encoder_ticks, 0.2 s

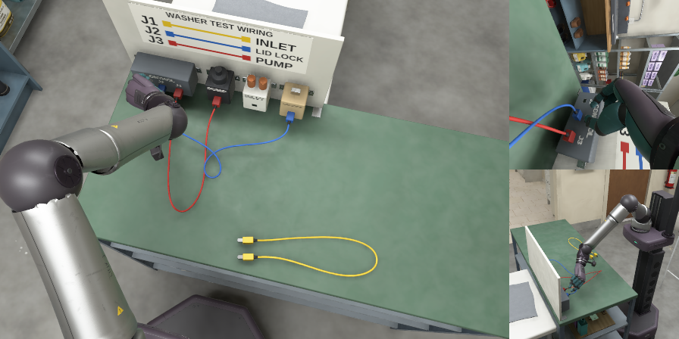R joints -32 59 -27 87 -56 -46 -3, 692 236 94, 71 2 -70, 3 100 6, 9, tips 17 30 123, 16 64 126, 7 45 63, -10 43 56, -22 42 51. Torso joints 807. Base. Camera 216 -147 987, 34 8 -94, 23 -97 0
1686,2721,1737,3035,1413,1529,2009,9,17,30,123,16,64,126,7,45,63,-10,43,56,-22,42,51,807,0,0,2048

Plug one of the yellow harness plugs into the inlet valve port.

1645,2605,1711,3143,1385,1550,2023,10,16,30,124,15,65,126,6,43,71,-10,41,60,-21,40,55,807,0,0,2048
